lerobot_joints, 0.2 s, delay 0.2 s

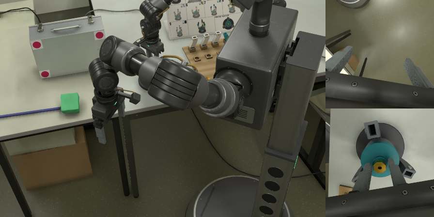R joints 94 23 -127 80 -56 10 -103, 580 -254 127, -1 0 -100, 95 -32 -1, 36. L joints -3 135 12 122 -67 40 137, 359 455 484, 0 0 -100, 0 100 0, 110. Torso joints 774. Base. Camera -198 1213 1494, 31 -63 -71, -91 -42 -3
{"right_j1.pos": 94.0, "right_j2.pos": 23.1, "right_j3.pos": -126.7, "right_j4.pos": 80.4, "right_j5.pos": -55.8, "right_j6.pos": 9.8, "right_j7.pos": -102.5, "right_grip.pos": 33, "left_j1.pos": -3.4, "left_j2.pos": 135.2, "left_j3.pos": 12.4, "left_j4.pos": 122.2, "left_j5.pos": -67.0, "left_j6.pos": 40.5, "left_j7.pos": 137.3, "left_grip.pos": 100, "t1.pos": 773.8, "forward.pos": 0.0, "left.pos": 0.0, "turn_left.pos": 0.0}

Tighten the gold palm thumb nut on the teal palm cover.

{"right_j1.pos": 94.2, "right_j2.pos": 22.9, "right_j3.pos": -126.9, "right_j4.pos": 80.5, "right_j5.pos": -56.0, "right_j6.pos": 9.7, "right_j7.pos": -137.9, "right_grip.pos": 0, "left_j1.pos": -3.3, "left_j2.pos": 135.3, "left_j3.pos": 12.4, "left_j4.pos": 122.1, "left_j5.pos": -67.0, "left_j6.pos": 40.6, "left_j7.pos": 137.2, "left_grip.pos": 100, "t1.pos": 772.8, "forward.pos": 0.0, "left.pos": 0.0, "turn_left.pos": 0.0}
